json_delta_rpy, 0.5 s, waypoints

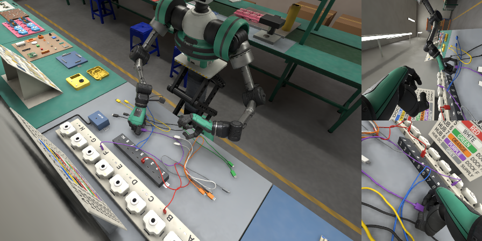R 531 73 -5, -1 0 -100, 91 42 0, 7, tips 17 31 106, 18 63 107, 7 43 74, -10 40 66, -21 39 60. L 498 301 166, 72 -45 -52, 17 85 -50, 11, tips 18 -29 106, 18 -65 108, 6 -44 74, -10 -40 66, -21 -39 60. Base. Camera 895 618 796, -52 -42 -74, -67 74 6

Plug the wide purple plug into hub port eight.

{"right": {"position": {"x": -1.1, "y": -0.8, "z": -4.2}, "rotation": {"roll": -0.3, "pitch": 0.3, "yaw": 0.0}, "grip": 0.01, "thumb": {"thumb_x": 0.7, "thumb_y": 4.5, "thumb_z": -1.2}, "index": {"index_x": 0.8, "index_y": -5.8, "index_z": -1.2}, "middle": {"middle_x": 0.0, "middle_y": 0.0, "middle_z": -2.0}, "ring": {"ring_x": 0.0, "ring_y": 0.0, "ring_z": -2.0}, "little": {"little_x": 0.5, "little_y": 0.0, "little_z": -2.0}}, "left": {"position": {"x": 0.5, "y": 0.0, "z": -0.1}, "thumb": {"thumb_x": 0.0, "thumb_y": 0.2, "thumb_z": 0.1}, "index": {"index_x": -0.1, "index_y": -0.1, "index_z": 0.0}, "middle": {"middle_x": 0.0, "middle_y": -0.1, "middle_z": 0.0}, "ring": {"ring_x": -0.1, "ring_y": 0.3, "ring_z": -0.5}, "little": {"little_x": -0.2, "little_y": 0.0, "little_z": -0.4}}, "base": {"forward": -0.2, "left": -0.2, "turn_left": 0.0}}
